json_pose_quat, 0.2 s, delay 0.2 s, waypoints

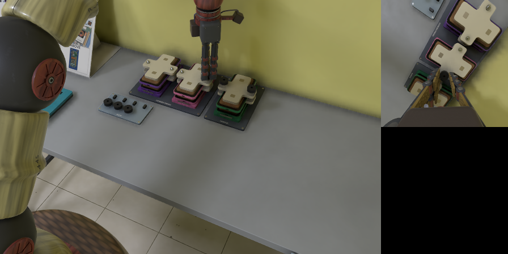R 736 94 93, 0 0 -100, 73 68 0, 25. Base. Camera 23 -338 744, 56 39 -73, 56 -83 -2
{"arm": {"position": [0.736, 0.094, 0.093], "rotation": [0.000, 0.401, 0.916, -0.002], "gripper": 0.025}, "base": [0.000, 0.000, 0.000]}

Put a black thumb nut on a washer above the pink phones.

{"arm": {"position": [0.736, 0.094, 0.092], "rotation": [0.000, 0.653, 0.757, -0.002], "gripper": 0.031}, "base": [0.001, 0.000, 0.000]}
